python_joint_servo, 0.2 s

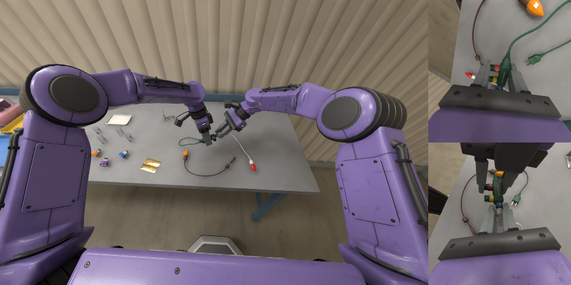R joints 121 0 20 67 49 -75 79, 568 2 113, -20 65 -73, 90 42 13, 17. L joints 127 5 31 77 9 -74 -23, 534 57 105, -20 -23 -95, 89 35 -28, 39. Torso joints 733. Camera 126 4 593, 63 3 -78, 5 -100 0
right.servo_j([2.114, 0.004, 0.356, 1.178, 0.862, -1.304, 1.386])
right.gripper.move(0.017)
left.servo_j([2.215, 0.094, 0.538, 1.347, 0.151, -1.300, -0.393])
left.gripper.move(0.039)
torso.move(0.733)

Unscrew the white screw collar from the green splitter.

right.servo_j([2.189, 0.155, 0.418, 1.461, 0.865, -0.914, 0.780])
right.gripper.move(0.011)
left.servo_j([2.218, 0.089, 0.537, 1.347, 0.149, -1.293, -0.390])
left.gripper.move(0.029)
